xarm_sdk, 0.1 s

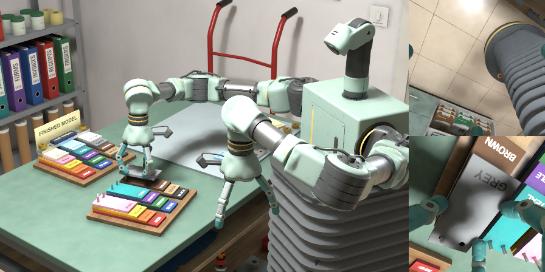R 530 -356 922, 7 8 -99, 70 70 11, 63, tips 0 -44 146, 30 21 146, -31 21 146. L 427 150 1050, 0 0 -100, 0 -100 0, 142, tips 0 82 147, 71 -41 147, -71 -41 147. Base. Camera 976 1303 1840, -33 -84 -43, -93 38 -1
right.set_servo_cartesian([530.4, -355.6, 921.8, 173.8, -0.1, 135.1])
right.set_gripper_position(377)
right.move_thumb(0.0, -44.4, 146.4)
right.move_index(30.3, 21.1, 145.8)
right.move_middle(-30.7, 21.0, 146.2)
left.set_servo_cartesian([427.5, 149.5, 1049.6, -179.9, 0.1, 0.0])
left.set_gripper_position(850)
left.move_thumb(0.0, 82.0, 146.6)
left.move_index(71.1, -41.0, 146.5)
left.move_middle(-71.1, -41.0, 146.5)
base.move(0.0, 0.0, 0.0)

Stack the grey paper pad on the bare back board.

right.set_servo_cartesian([530.5, -355.4, 906.2, 173.8, -0.1, 135.1])
right.set_gripper_position(289)
right.move_thumb(0.0, -38.7, 145.6)
right.move_index(30.3, 17.7, 144.9)
right.move_middle(-30.7, 17.7, 145.9)
left.set_servo_cartesian([427.2, 149.4, 1049.7, -179.9, 0.2, 0.0])
base.move(0.2, 0.0, 0.0)
